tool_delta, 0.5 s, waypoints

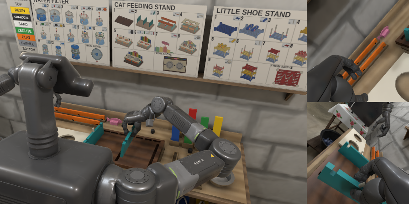R -86 596 813, -17 98 13, -95 -20 25, 7, tips 15 34 124, 23 56 126, 6 56 125, -10 42 56, -22 42 51. L -485 552 957, 0 100 1, -54 1 -84, 40, tips 15 -19 124, 24 -75 125, 6 -74 125, -10 -41 66, -22 -39 59. Base. Camera 1510, 2 47 88, 100 -3 0

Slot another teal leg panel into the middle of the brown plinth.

R500523519497499500493t502515495i498492497m499492496r500500500l500500501 L500500500t500500500i500500500m500500500r500500500l500500500 B500500500
